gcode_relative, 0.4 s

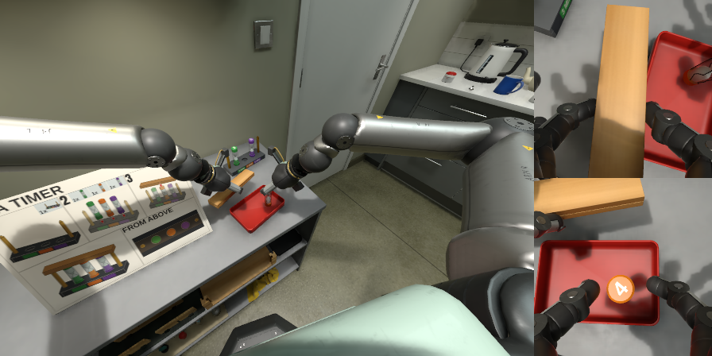R 526 -148 111, 46 34 -82, 56 -83 -3, 41, tips 0 -30 145, 23 101 131, 0 29 147, -23 101 131. L 569 -26 98, 35 -42 -84, -74 -67 3, 35, tips 0 25 144, 23 -77 145, 0 -28 146, -23 -78 145. Base. Camera 133 -24 566, 68 -20 -71, -28 -96 0

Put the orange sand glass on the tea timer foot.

T1 G91 G1 X46.1 Y-5.4 Z44.8 A-0.1 B0.0 C-0.8 S41.3
T1 M100 (index) 0.0 0.9 -0.6
T1 M100 (ring) 0.0 0.9 -0.6
T2 G91 G1 X0.0 Y0.0 Z0.0 A0.0 B0.0 C0.0 S19.9
